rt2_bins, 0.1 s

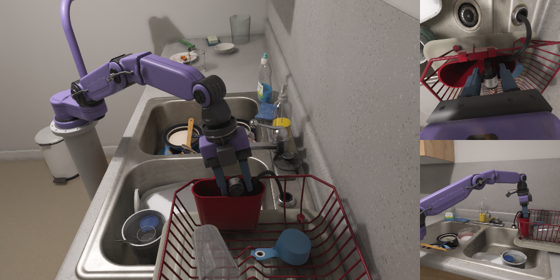R 567 -443 289, 19 -16 -97, 98 13 17, 42. Camera 572 -930 756, -8 81 -57, 100 4 -9

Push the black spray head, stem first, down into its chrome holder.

0 129 127 124 128 128 128 142
